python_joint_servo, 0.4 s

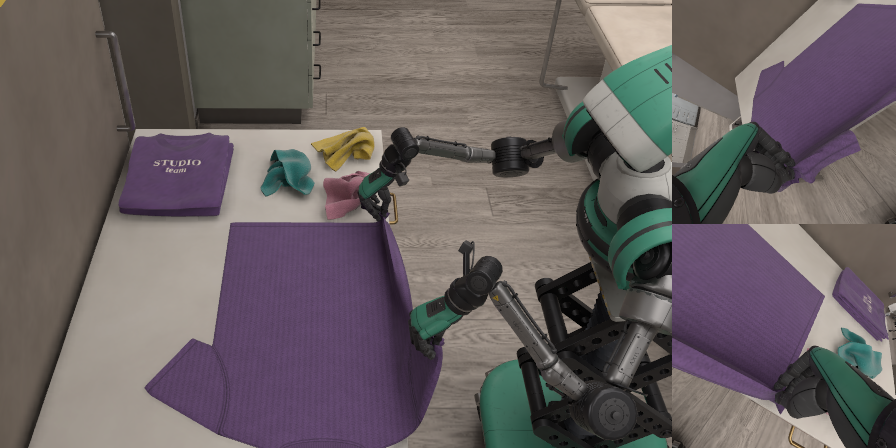R joints 42 32 -22 95 35 -94 21, 555 -246 860, -26 0 -97, 97 1 -26, 0, tips 13 39 124, 21 51 126, 1 51 125, -13 47 121, -28 49 109. L joints 36 43 -13 122 43 -104 32, 475 251 957, -13 0 -99, -99 -2 13, 0, tips 15 -37 125, 22 -50 126, 4 -49 126, -12 -47 122, -28 -49 109. Torso joints 234. Base. Camera 666 1216 2139, 0 -74 -67, -100 -1 1
right.servo_j([0.739, 0.562, -0.389, 1.658, 0.604, -1.643, 0.367])
right.gripper.move(0.000)
right.move_thumb(0.013, 0.039, 0.124)
right.move_index(0.021, 0.051, 0.126)
right.move_middle(0.001, 0.051, 0.125)
right.move_ring(-0.013, 0.047, 0.121)
right.move_little(-0.028, 0.049, 0.109)
left.servo_j([0.629, 0.752, -0.229, 2.136, 0.744, -1.823, 0.564])
left.gripper.move(0.000)
left.move_thumb(0.015, -0.037, 0.125)
left.move_index(0.022, -0.050, 0.126)
left.move_middle(0.004, -0.049, 0.126)
left.move_ring(-0.012, -0.047, 0.122)
left.move_little(-0.028, -0.049, 0.109)
torso.move(0.234)
base.move(0.000, 0.000, 0.000)

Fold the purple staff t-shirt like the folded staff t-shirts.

right.servo_j([0.700, 0.581, -0.375, 1.717, 0.610, -1.656, 0.385])
right.move_thumb(0.021, 0.080, 0.100)
right.move_index(0.019, 0.028, 0.113)
right.move_middle(0.005, 0.040, 0.119)
right.move_ring(-0.012, 0.047, 0.121)
right.move_little(-0.028, 0.050, 0.109)
left.servo_j([0.631, 0.751, -0.230, 2.135, 0.743, -1.824, 0.564])
left.move_thumb(0.021, -0.081, 0.100)
left.move_index(0.017, -0.025, 0.112)
left.move_middle(0.005, -0.036, 0.119)
left.move_ring(-0.012, -0.046, 0.122)
left.move_little(-0.027, -0.049, 0.109)
base.move(0.012, 0.000, 0.000)
